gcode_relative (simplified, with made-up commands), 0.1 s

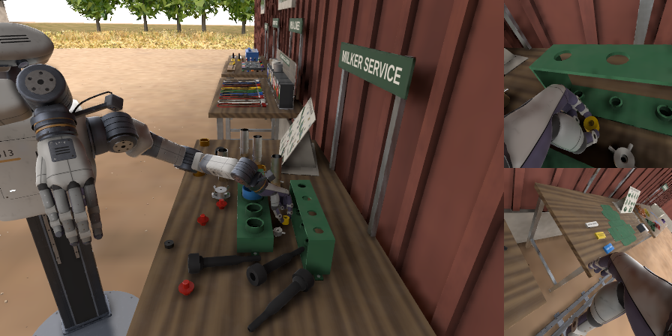R 509 91 329, 0 0 -100, 100 0 0, 96, tips 15 -12 123, 21 106 124, 4 106 125, -13 107 122, -28 104 102. L 338 671 23, 42 5 -91, 13 -99 0, 9, tips 15 -30 124, 15 -64 125, 7 -44 68, -10 -40 60, -21 -39 54. Base. Camera 1042 86 641, -76 48 -43, 53 85 1

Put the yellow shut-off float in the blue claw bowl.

T2 G91 G1 X-1.0 Y0.1 Z2.5 A0.0 B0.0 C0.0 S0.0
T2 M100 (middle) 0.0 0.0 -1.4
T2 M100 (ring) 0.1 -0.4 -1.3
